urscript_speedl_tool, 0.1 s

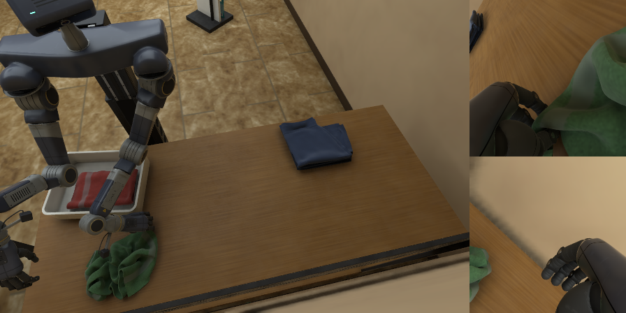R -652 858 91, 3 100 -7, 37 -7 -93, 45, tips 15 17 124, 21 77 125, 4 77 125, -12 77 122, -27 80 109. L -395 1061 274, -3 98 20, -99 0 -11, 0, tips 21 -54 121, 21 -73 125, 3 -49 127, -13 -57 122, -28 -59 109. Base. Camera 1079, -1 86 50, 100 1 0

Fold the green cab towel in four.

speedl(in_tool([0.000, 0.000, 0.000, 0.00, 0.00, 0.00]), a=5) # right
rq_move(134) # right
set_thumb([0.000, 0.000, 0.000]) # right
set_index([0.000, 0.000, 0.000]) # right
set_middle([0.000, 0.000, 0.000]) # right
set_ring([0.000, 0.000, 0.000]) # right
set_little([0.000, 0.000, 0.000]) # right
speedl(in_tool([-0.002, 0.006, -0.009, 0.00, 0.00, 0.00]), a=5) # left
rq_move(255) # left
set_thumb([0.000, 0.000, 0.000]) # left
set_index([0.000, 0.000, 0.000]) # left
set_middle([0.000, 0.000, 0.000]) # left
set_ring([0.000, 0.000, 0.000]) # left
set_little([-0.002, 0.012, 0.000]) # left
set_base([0.000, 0.000, 0.00])
